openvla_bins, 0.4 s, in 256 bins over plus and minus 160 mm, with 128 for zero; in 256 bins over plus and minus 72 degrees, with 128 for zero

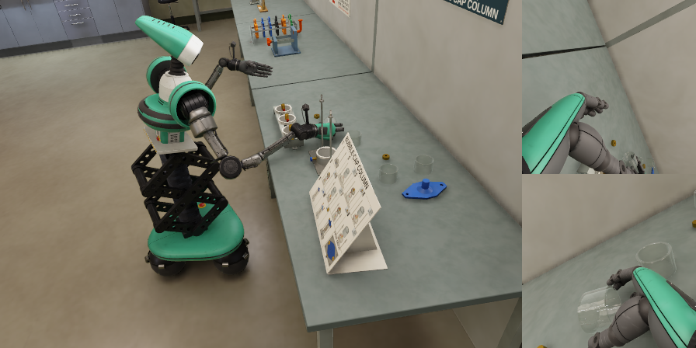R 319 -221 1798, 30 -18 94, 95 9 -28, 86, tips 15 -4 125, 24 97 126, 6 98 126, -10 40 66, -21 39 60. L 9 -559 2044, 65 35 -67, -74 7 -67, 96, tips 15 12 123, 21 -106 124, 4 -106 125, -13 -107 122, -28 -104 102. Base. Camera 1740, -11 -81 -58

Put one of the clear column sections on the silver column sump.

128 127 127 128 128 128 229 128 128 128 128 128 128 128 128 128 128 128 128 128 128 128 128 128 128 128 128 128 255 128 128 128 128 128 128 128 128 128 128 128 128 128 128 128 128 128 128
